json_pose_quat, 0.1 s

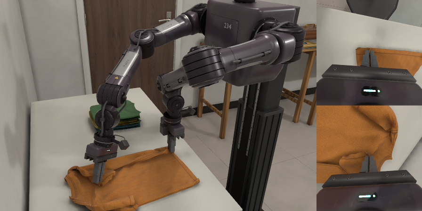R 635 69 33, 30 24 -92, 77 51 38, 3. L 323 2 28, 0 0 -100, -2 100 0, 3. Base. Camera 774 839 685, -38 -81 -44, -91 42 1
{"right": {"position": [0.635, 0.069, 0.033], "rotation": [0.079, 0.460, 0.867, 0.178], "gripper": 0.003}, "left": {"position": [0.323, 0.002, 0.028], "rotation": [0.001, 0.010, -1.000, 0.002], "gripper": 0.003}, "base": [0.000, 0.000, 0.000]}

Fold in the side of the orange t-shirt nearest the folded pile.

{"right": {"position": [0.636, 0.068, 0.033], "rotation": [0.079, 0.460, 0.866, 0.179], "gripper": 0.000}, "left": {"rotation": [0.001, 0.011, -1.000, 0.002], "gripper": 0.002}}
